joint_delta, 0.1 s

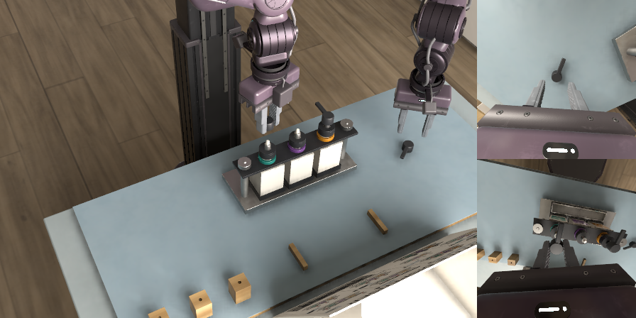R joints 118 31 -114 114 -72 18 156, 427 -108 1072, 0 0 -100, -26 97 0, 23. L joints 103 45 -127 101 -61 3 -76, 469 243 929, 0 0 -100, -64 -76 0, 42. Torso joints 812. Base. Camera 1178 -545 1933, -60 30 -74, 45 89 -1

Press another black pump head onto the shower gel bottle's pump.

R486502495498510484502489 L500500500499500500500500
